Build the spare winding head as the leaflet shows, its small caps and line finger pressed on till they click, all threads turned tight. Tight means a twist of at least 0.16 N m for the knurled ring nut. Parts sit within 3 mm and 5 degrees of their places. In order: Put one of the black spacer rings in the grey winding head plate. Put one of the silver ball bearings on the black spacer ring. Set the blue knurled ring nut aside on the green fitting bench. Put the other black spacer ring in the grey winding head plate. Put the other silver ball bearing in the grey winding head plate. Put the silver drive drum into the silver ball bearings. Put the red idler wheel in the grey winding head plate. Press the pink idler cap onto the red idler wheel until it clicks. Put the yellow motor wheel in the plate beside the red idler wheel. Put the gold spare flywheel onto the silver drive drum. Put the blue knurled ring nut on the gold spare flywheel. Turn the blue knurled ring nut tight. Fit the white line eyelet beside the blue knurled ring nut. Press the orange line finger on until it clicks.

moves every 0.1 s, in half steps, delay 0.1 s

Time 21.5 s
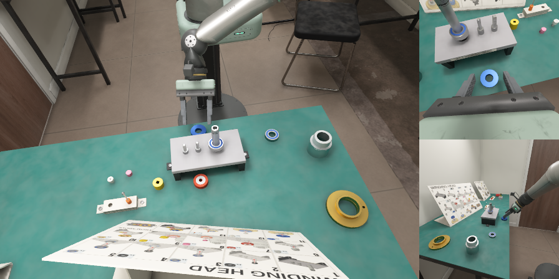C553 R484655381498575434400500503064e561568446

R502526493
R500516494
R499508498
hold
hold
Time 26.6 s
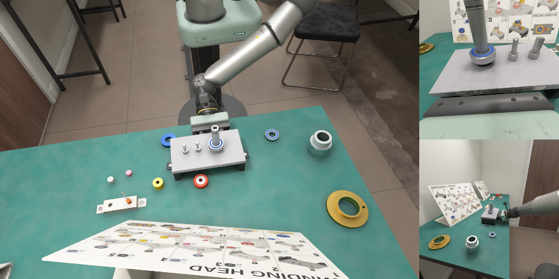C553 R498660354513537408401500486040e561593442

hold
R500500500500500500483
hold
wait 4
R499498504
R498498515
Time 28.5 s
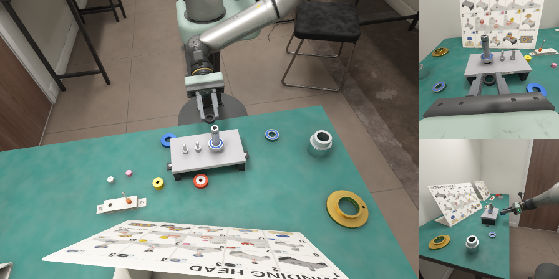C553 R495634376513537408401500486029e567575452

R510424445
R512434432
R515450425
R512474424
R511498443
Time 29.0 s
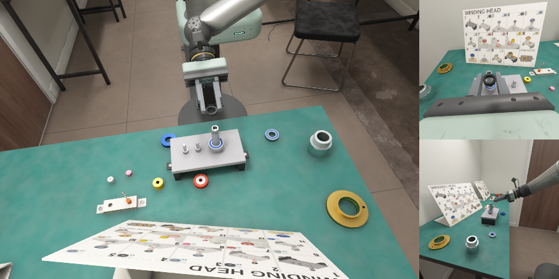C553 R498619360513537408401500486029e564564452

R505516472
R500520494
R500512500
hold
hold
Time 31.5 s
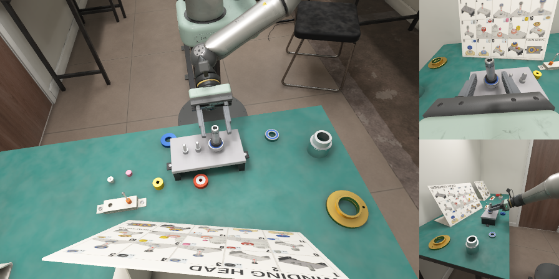C553 R502636361513539409401500486056e568575452

R581508554515500502500
R590528541528500503500
R593536535535500505500
R592538531535500507500
R589540527535498505500
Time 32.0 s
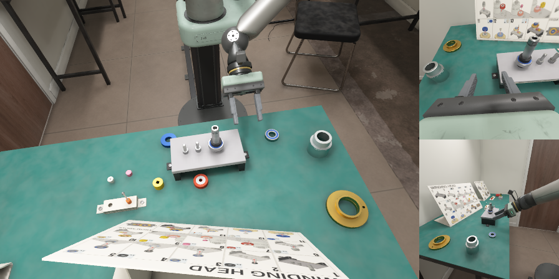C553 R529644373511562423401500486056e575561474

R583542523532498504500
R558536515521500502500
R533526507511500503500
R515514502
R504506501502500499500
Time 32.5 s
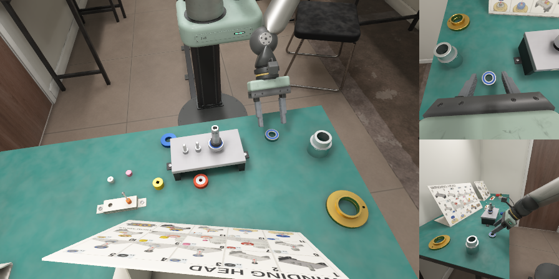C553 R540651376510573432401500485056e573553477

hold
hold
R501512496
R501526489
R501534487
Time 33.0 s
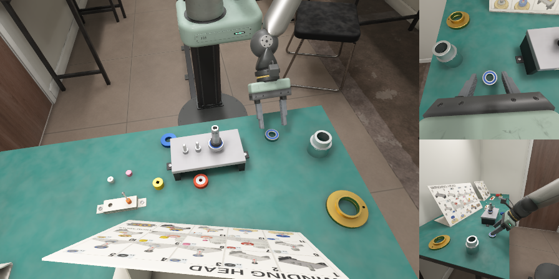C553 R540654375510573432401500485056e574556475

R501534489
R502526493
R501516496
R501508498
hold
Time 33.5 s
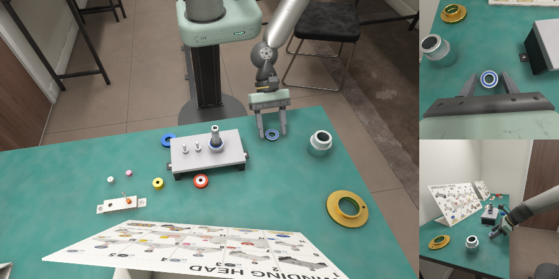C553 R541660373510573432401500485056e575562472

hold
hold
R500500500500500500460
R500500500500500500460
R500500500500500500460
R500500500500500500490
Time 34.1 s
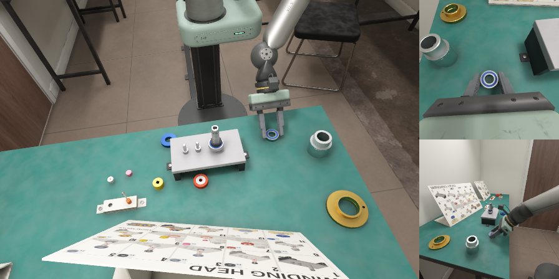C553 R541660373510573432401500486041e575562472

R500490500500500500490
R500474500500500500490
R495450497
R486424494
R472414489
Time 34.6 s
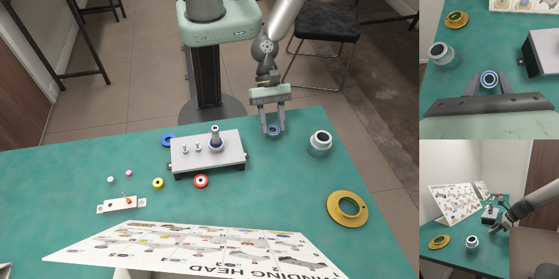C553 R539649372510573432401500485041e571551473

R460416482
R447426473e450436483
R436434470e449450475
R431442467e448456469
R426446465e447462465
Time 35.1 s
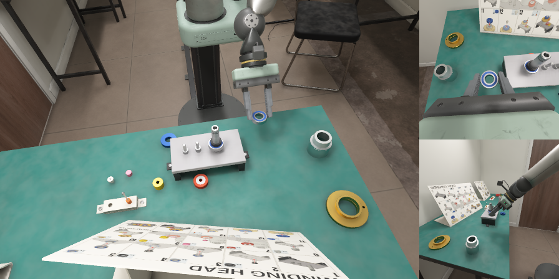C553 R522628365510573432401500485041e557534468

R423450463500502500500e449470464
R421452464e451476464
R422464466e456486460
R424480467e462500454
R443498474
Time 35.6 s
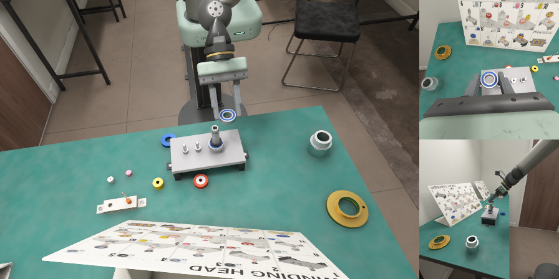C553 R501619355509573432401500486041e544529457

R473516487
R493520496
R499512498
hold
hold
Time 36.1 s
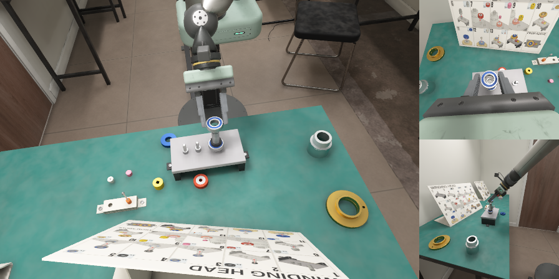C553 R499622354509573432401500486041e543532453

hold
R501506502
R501512502
R500514500
R500516500
R500524500
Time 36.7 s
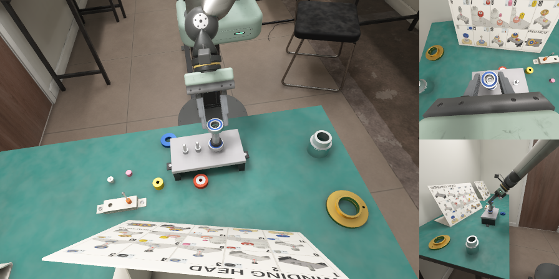C553 R499624354509573432401500486041e544534452

R500536500
R500546500
R500548500
R500536500
R500520500
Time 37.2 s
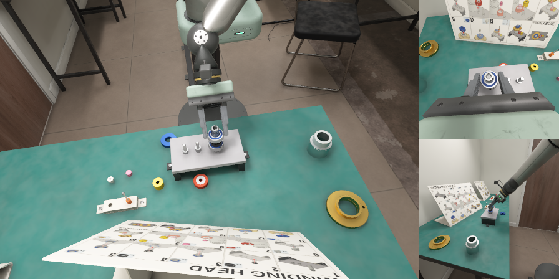C553 R499635354509573432401500486041e546541446

R500508500
hold
hold
R500500500500500500520
R499498502
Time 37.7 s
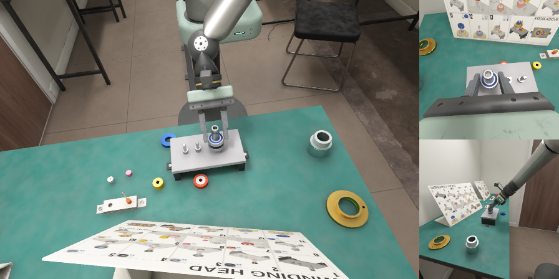C553 R499637354509573432401500486041e546542446

R497488513
R501474527e505478526
R514458544e510460549
R534450555500498500500e510444568
R560462544500494500500e517456568
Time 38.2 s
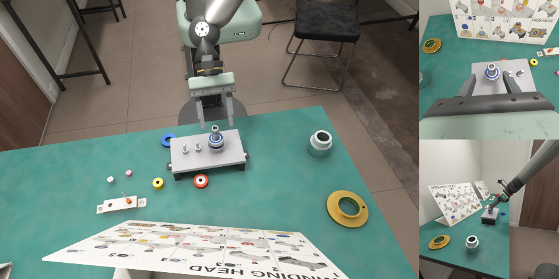C553 R502628363510573432401500486061e548533456

R586486526500490500500
R600506510500486500500
R601512499500486500500
R600518493500484500500
R602520493500482500500e531524516
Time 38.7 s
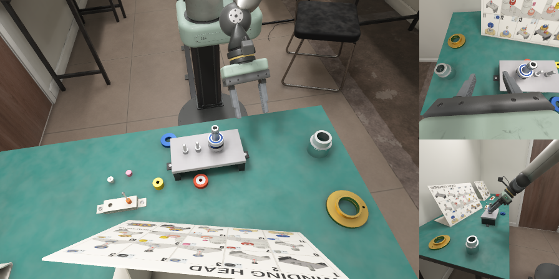C553 R528629366518573434404500473061e554532467

R600520493498482499500
R602520494498482499500
R600520493500484500500
R600520493500484500500
R593522493498486499500
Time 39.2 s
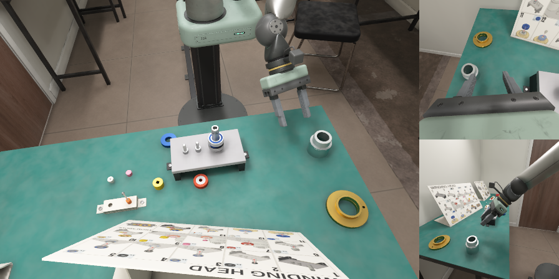C553 R556635364529572437409500458061e562538470

R583524492498488499500e524532504
R560522494500492500500e518528499
R534518495500496500500
R513512496
hold
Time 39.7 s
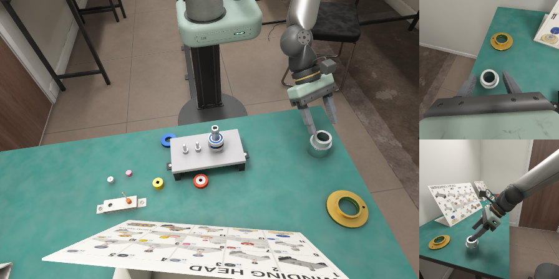C553 R570640362533572439412500452061e566545470

hold
hold
R501512498
R505526495
R506536490
R506534490
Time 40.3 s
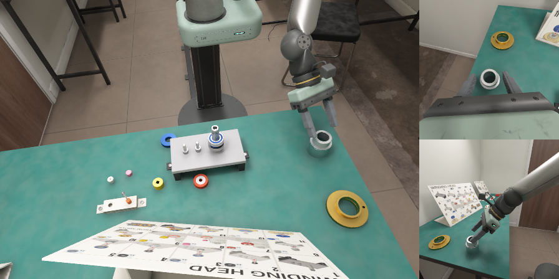C553 R571644361533572439412500453061e567549468

R504526493
R503516495
hold
R500502500
hold
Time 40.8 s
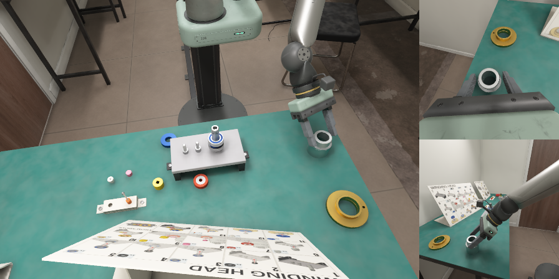C553 R572649360533572438412500453061e568553466

hold
R500500500500500500460
R500500500500500500460
R500500500500500500460
R500500500500500500490
R498490499500500500490
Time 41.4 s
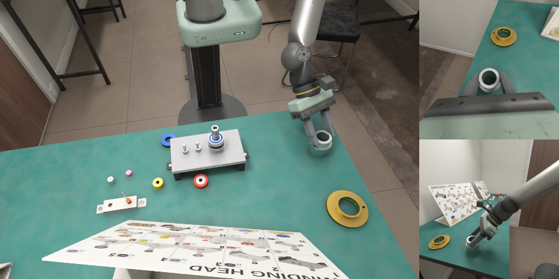C553 R572649360533572438412500452046e568553467

R491474498500500500490
R470456498
R443442497
R422436495500504500500
R412440491500510500500e465454495
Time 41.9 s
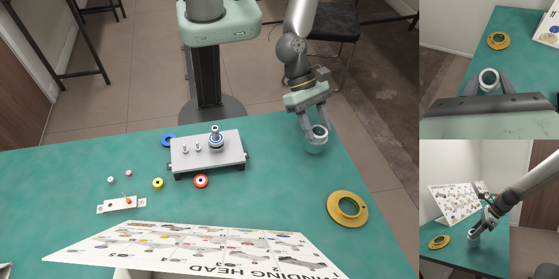C553 R563638359533571438412500453046e562542466

R411446492500512500500e467462495
R409448492500514500500e465460495
R407446493500516500500e463460494
R409448492500516500500e463462496
R409448492500516500500e462464496
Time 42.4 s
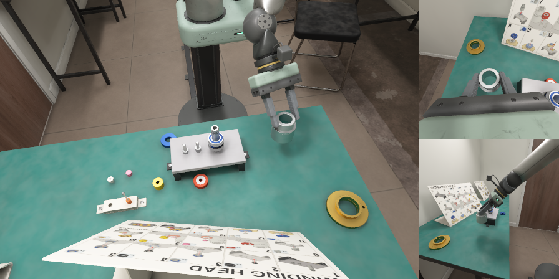C553 R535622357524572434406500466046e552531465

R407448493500518500500e462466496
R407448493500518500500e462468496
R407450493500516500500e461472494
R407460493500514500500e464480489
R407474493500514500500e469490479
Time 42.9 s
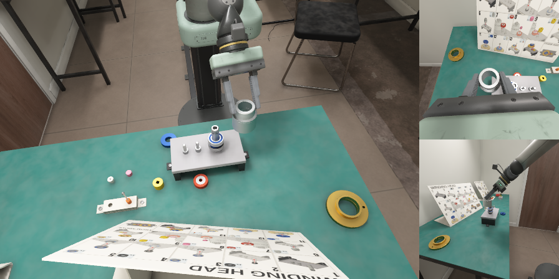C553 R511610355514572432402500480046e542523463

R429494493500510500500
R463516496498506501500
R490522501
hold
R500500500
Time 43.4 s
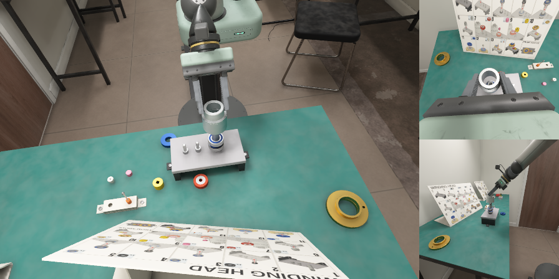C553 R499611354510571431401500486046e540524459

hold
hold
R501520502
R501540502502500501500
R500548500
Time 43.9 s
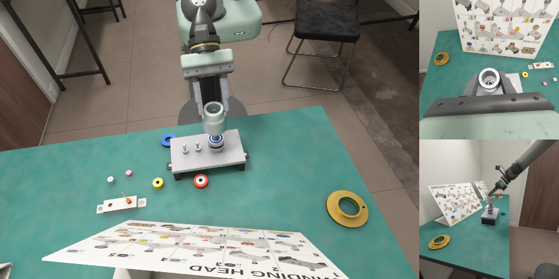C553 R499614354510572431401500486046e541527456

R498542501
R499532502
R500520500
R500516500
R500520500
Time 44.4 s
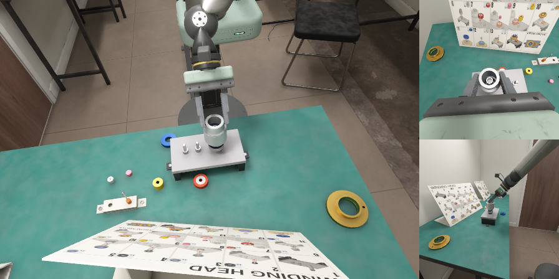C553 R499623354509572431401499486046e542532452

R501530502e515528486
R501540502e516534481
R500534500
R498520501
R500508500
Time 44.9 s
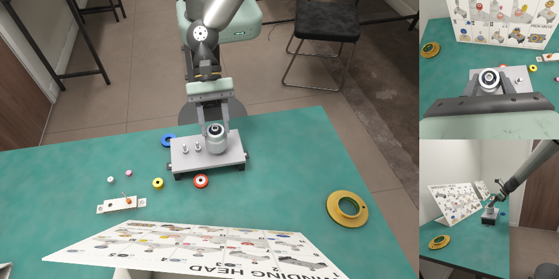C553 R499632354509572432401500486046e545538448

R500502500
hold
hold
R500500500500500500515
R500496500
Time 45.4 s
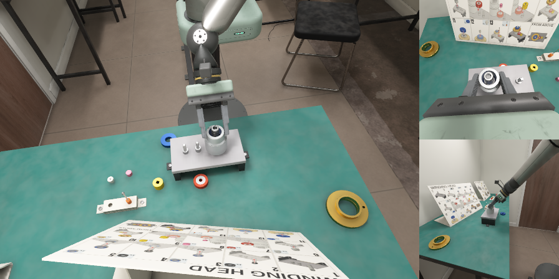C553 R499632354509572431401500486061e545539448

R500484500
R499472498502500499500
R493460483515500500500e474472503
R482456464530498504500e467484486
R469474446541498507500e468524451
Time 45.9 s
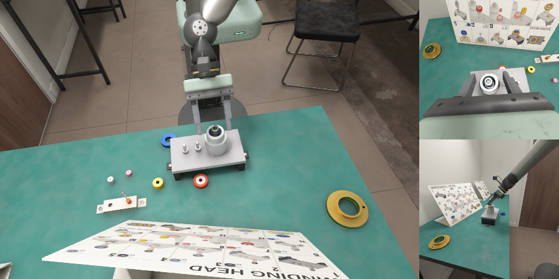C553 R496623348509582443401500485061e540534448

R460504438550500507500e467568418
R461536440556502507500
R464558454557500509500
R477570471550500509500
R488572487541500507500
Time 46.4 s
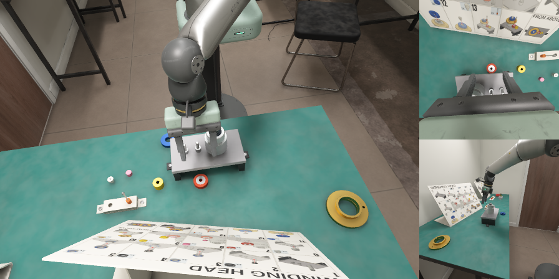C553 R487636336501599490401499486061e527559424

R495558497528500503500
R498538499515500500500
R502516499
hold
hold
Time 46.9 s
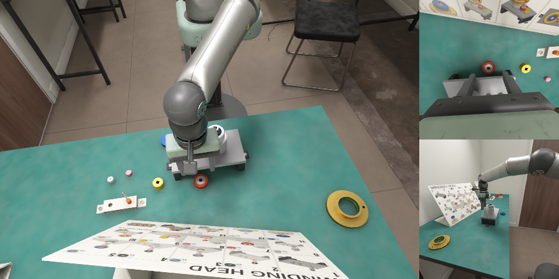C553 R487643336500600500401500486061e521569419

R500500500
R500502500500500500493
R500522500
R502546499
R501566498
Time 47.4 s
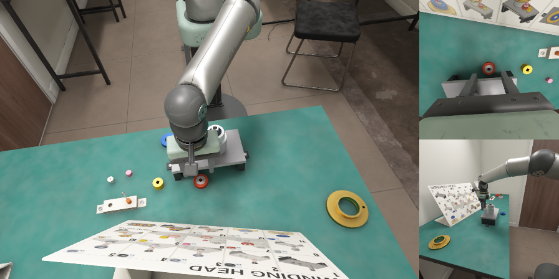C553 R487648336500600500401500486054e521571418

R501572498
R500558500
R500534500
R500514500
R500504500
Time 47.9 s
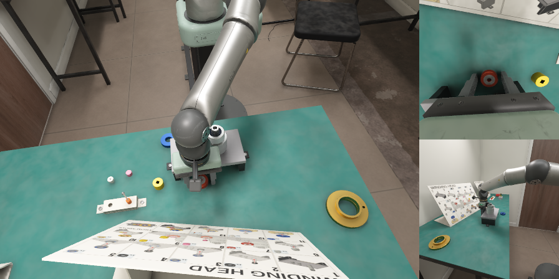C553 R487661336500600500401500486054e520578416

hold
hold
R500500500500500500460
R500500500500500500460
R500500500500500500460
R500500500500500500490
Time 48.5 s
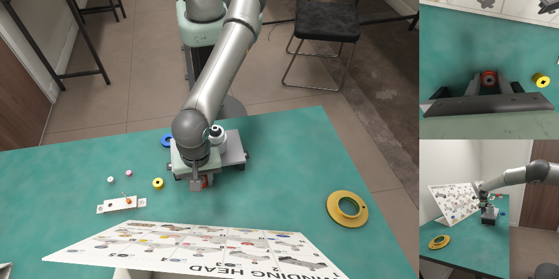C553 R487661336500600500401500486038e520578417

R499498498500500500490
R502492485500500500490
R504480470
R503450466500516500500
R503416472500534500500
R503398487500552500500
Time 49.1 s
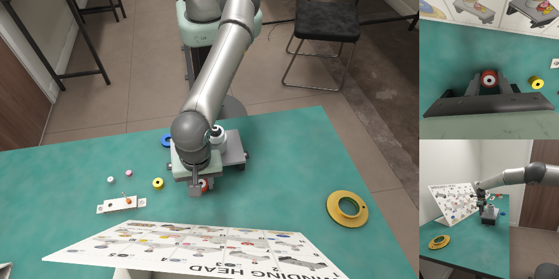C553 R488653330500600500400500494038e514577415

R501398504500568500500
R496418538500576500500
R491442573500578500500
R490468592500572500500e582446548
R488488592502564501500e572466544
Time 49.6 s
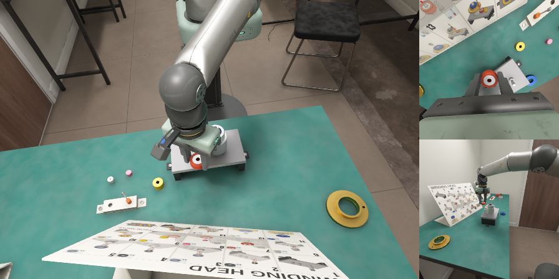C553 R487631340501600499418501558038e527561423

R491504571502544501500
R495514543502524501500
R497512519
hold
R498500501500500500500
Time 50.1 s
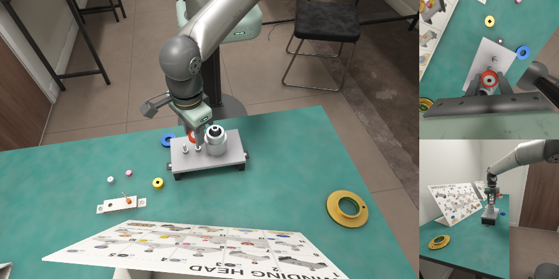C553 R485632353500600500438500579038e534559428

hold
R500502500
R499506498
R498512499
R498514499
R500514500
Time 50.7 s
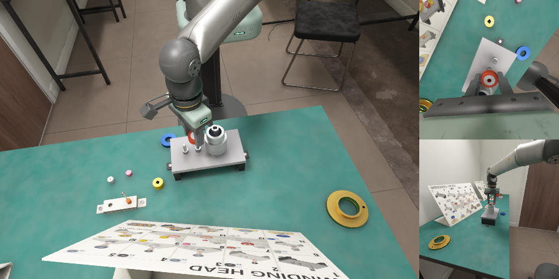C553 R485634353500600500438500579038e534560427

R500514500
R500516500
R500516500
R502514499
R502518499
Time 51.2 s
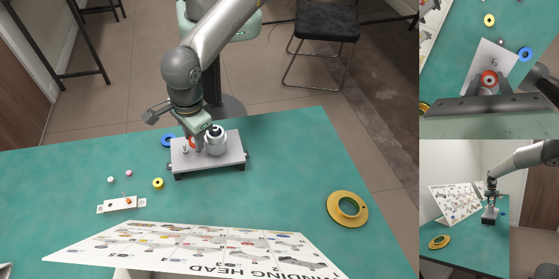C553 R485638353500600500438500579038e534562427

R500528500
R500524500
R499516498
R499508498
hold
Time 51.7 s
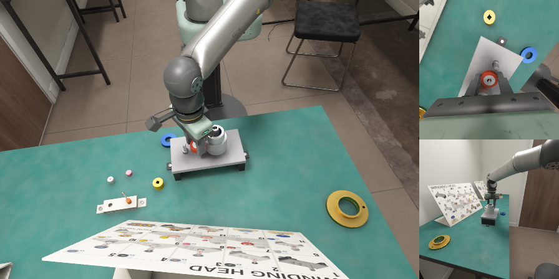C553 R485643353500600500438500579038e534564426

R500502500
hold
R500502500500500500516
R499500498
R498498499
R496480501
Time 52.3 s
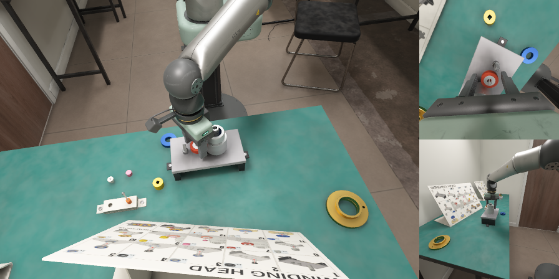C553 R485643353500600500438500579054e534564426

R490464501
R459466495
R420478487499500502500
R396500485492500508500
R394520484488500516500e467524478
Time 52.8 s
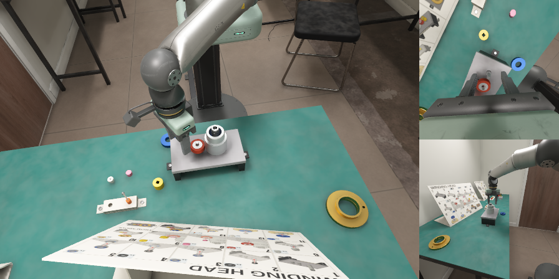C553 R467638351495600496438500579054e526562423

R394534484484500519500e473534478
R394540484483500521500
R398538485483500521500
R406540484484498519500
R429536491489498513500
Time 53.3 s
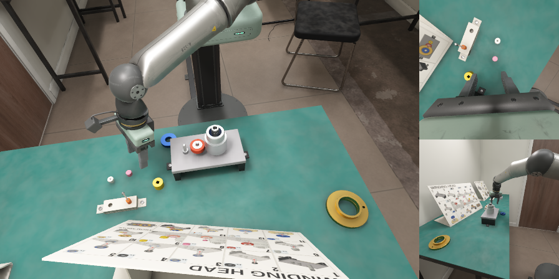C553 R439648346478596483438500578054e517571417

R459528495494500508500
R482518497
hold
hold
hold
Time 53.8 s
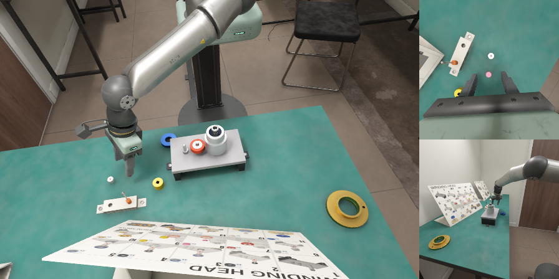C553 R436651346476595481438500578054e515573416

R499512498500500500476
R499526496
R498536494
R499536496
R498526499
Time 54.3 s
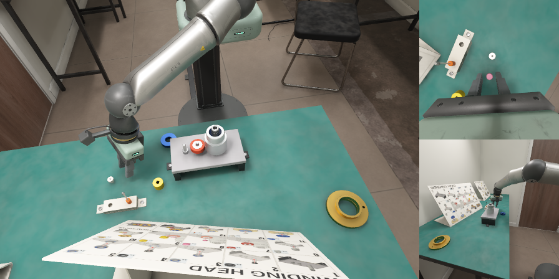C553 R435658345476595481438500578030e513577415

R498514499
R499508498
hold
R500500500
hold
R500500500500500500470
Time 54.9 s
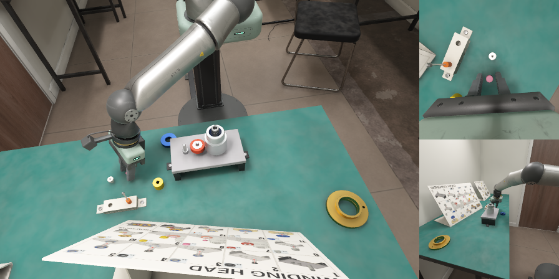C553 R435660345476595481438500578030e513579414

hold
hold
hold
R502496499
R506482500
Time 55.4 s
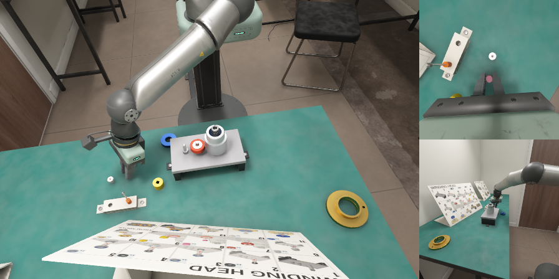C553 R435660345476595481438500578015e513578414

R516464504
R542450509500504500500
R566442513500508500500e563470526
R581442515500508500500e573474532
R585446514500510500500
